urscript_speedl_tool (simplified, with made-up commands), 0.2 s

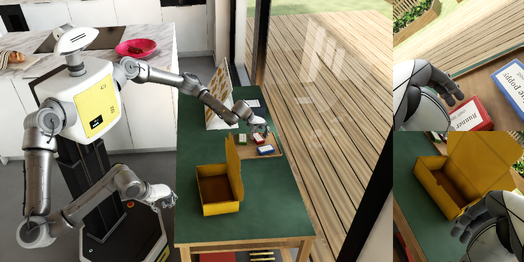R -182 978 785, 0 100 0, 86 0 52, 35, tips 14 25 134, 25 76 136, 6 76 135, -11 43 71. L 287 1113 1352, -1 100 0, -95 -1 -32, 59, tips 12 -13 134, 26 -88 136, 7 -88 135, -11 -44 71. Base. Camera 1967, -3 61 79, 100 5 0

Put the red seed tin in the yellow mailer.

right: speedl(in_tool([0.000, 0.000, 0.000, 0.00, 0.00, 0.00]), a=5)
right: rq_move(167)
right: set_thumb([0.000, 0.000, 0.000])
right: set_index([0.000, 0.000, 0.000])
right: set_middle([0.000, 0.000, 0.000])
right: set_ring([0.000, 0.000, 0.000])
left: speedl(in_tool([-0.003, 0.002, 0.023, 0.00, 0.00, 0.00]), a=5)
left: rq_move(156)
left: set_thumb([0.008, -0.030, 0.000])
left: set_index([0.000, 0.032, 0.000])
left: set_middle([0.000, 0.037, 0.000])
left: set_ring([0.000, 0.000, 0.000])
set_base([0.000, 0.000, 0.00])
